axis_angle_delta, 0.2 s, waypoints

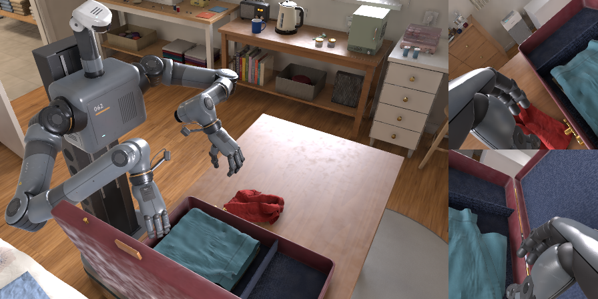R 530 -218 229, -6 2 -100, 88 -48 -7, 40, tips 17 18 123, 26 75 125, 6 75 124, -15 75 121. L 540 78 233, -6 0 -100, -100 -6 6, 41, tips 17 -18 124, 26 -75 125, 6 -75 125, -15 -75 121. Base. Camera 1116 -671 1054, -48 62 -62, 80 60 -2

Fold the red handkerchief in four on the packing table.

right position: -0.1 0.2 0.0; rotation: -0.37 -0.51 0.78 0.4; gripper: 3.9; thumb: 0.0 0.1 0.0; index: 0.0 -0.1 0.0; middle: 0.0 -0.1 0.0; ring: 0.0 0.0 0.1
left position: 0.1 0.4 -0.1; rotation: 0.07 -0.88 -0.47 0.5; gripper: 3.9; thumb: 0.0 -0.2 0.0; index: 0.0 0.1 0.0; middle: 0.0 0.1 0.0; ring: 0.0 0.1 0.0
base: 0.0 0.0 0.0
